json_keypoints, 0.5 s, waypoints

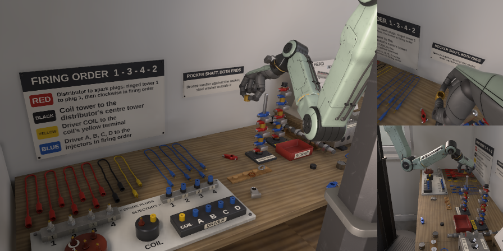R 616 121 1081, -12 32 -94, 93 37 1, 8, tips 23 37 128, 24 73 130, 8 54 76, -14 51 68. Base. Camera -559 438 1501, 91 -6 -41, -6 -100 2
{"arm": {"points": [630.6, 82.5, 1194.1, 603.1, 115.7, 1081.3, 628.8, 126.0, 1081.4], "thumb": [22.6, 36.8, 128.1], "index": [23.9, 73.2, 130.3], "middle": [8.1, 53.8, 76.0], "ring": [-13.5, 51.3, 67.6]}, "base": [0.0, 0.0, 0.000]}

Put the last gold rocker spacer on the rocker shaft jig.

{"arm": {"points": [662.8, -5.4, 1227.9, 637.1, 28.6, 1115.3, 655.4, 36.6, 1115.3], "thumb": [23.1, 42.2, 125.7], "index": [25.1, 66.0, 127.0], "middle": [8.2, 53.1, 76.7], "ring": [-13.5, 50.9, 67.8]}, "base": [-0.2, 0.0, 0.000]}
